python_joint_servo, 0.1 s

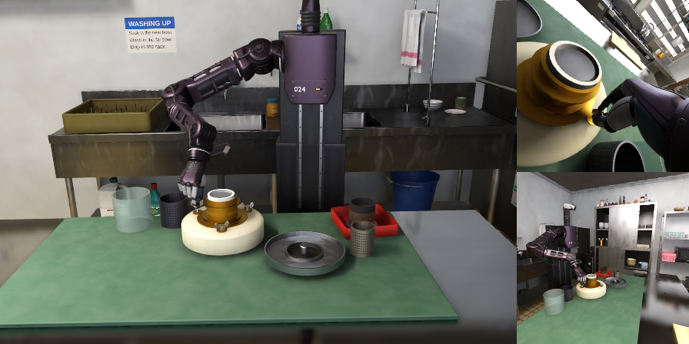R joints 36 63 -57 105 33 -56 58, 492 -291 101, 0 0 -100, 99 -13 0, 3, tips 12 29 104, 13 51 105, 6 38 53, -9 36 47, -18 35 43. Torso joints 751. Base. Camera 1669 64 601, -94 -14 -32, -14 99 -2
arm.servo_j([0.630, 1.094, -1.001, 1.838, 0.571, -0.984, 1.012])
arm.gripper.move(0.003)
arm.move_thumb(0.012, 0.029, 0.104)
arm.move_index(0.013, 0.051, 0.105)
arm.move_middle(0.006, 0.038, 0.053)
arm.move_ring(-0.009, 0.036, 0.047)
arm.move_little(-0.018, 0.035, 0.043)
torso.move(0.751)
base.move(0.000, 0.000, 0.000)

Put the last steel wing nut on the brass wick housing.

arm.servo_j([0.627, 1.088, -1.000, 1.832, 0.564, -0.987, 1.020])
arm.gripper.move(0.000)
arm.move_thumb(0.014, 0.038, 0.101)
arm.move_index(0.015, 0.041, 0.101)
